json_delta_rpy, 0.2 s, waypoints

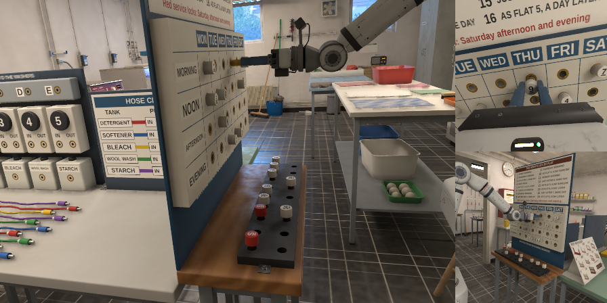R 686 31 1226, 99 13 0, 13 -99 -7, 25. Camera 400 917 1249, 36 -89 -28, -93 -36 -7

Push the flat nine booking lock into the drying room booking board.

{"arm": {"position": {"x": 17.5, "y": 1.4, "z": 0.8}, "rotation": {"roll": 0.0, "pitch": -0.1, "yaw": 0.0}, "grip": 0.00}}
